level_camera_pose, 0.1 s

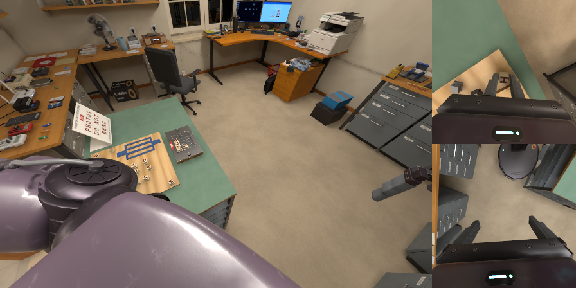R 372 281 71, 0 100 0, -82 0 58, 110. L -515 630 180, 0 100 0, -99 0 16, 26. Base. Head 35 50. Camera 661, 0 77 64, 100 0 0
R593570268500600500418500558110 L371657295500600500401500516026 B500500500 E500500

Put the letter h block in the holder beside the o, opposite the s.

L371658295500600500401500516013
